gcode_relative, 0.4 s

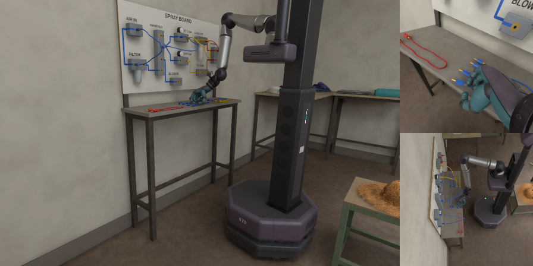R 421 231 788, -14 37 -92, 94 35 0, 10, tips 18 29 106, 17 65 108, 6 43 74, -10 40 66, -22 39 60. Base. Camera -670 1207 996, 71 -66 -25, -67 -74 2

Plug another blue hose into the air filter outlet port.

G91 G1 X9.4 Y3.2 Z-5.2 A0.0 B0.0 C0.0 S10.0
